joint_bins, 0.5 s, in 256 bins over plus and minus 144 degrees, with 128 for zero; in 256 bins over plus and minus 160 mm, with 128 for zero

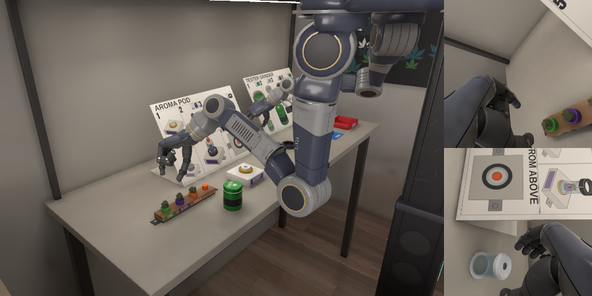R joints 58 55 -84 65 75 -38 -69, 619 -326 85, 38 -26 -89, 56 83 0, 62, tips 15 8 124, 21 85 125, 4 85 125, -12 86 122, -27 85 110. L joints 18 6 -22 107 153 77 -172, 467 286 132, -3 38 -93, -98 -21 -6, 26, tips 15 -18 125, 15 -76 125, 6 -44 75, -10 -40 66, -21 -39 60. Torso joints 750. Base. Camera -186 794 550, 62 -69 -39, -75 -67 -1

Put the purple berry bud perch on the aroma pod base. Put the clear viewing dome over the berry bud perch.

128 128 128 128 128 128 128 165 128 128 128 128 128 128 128 128 128 128 128 128 128 128 128 162 130 89 127 132 126 128 70 128 128 128 128 128 128 128 128 128 128 128 128 128 128 128 128 128 128 128
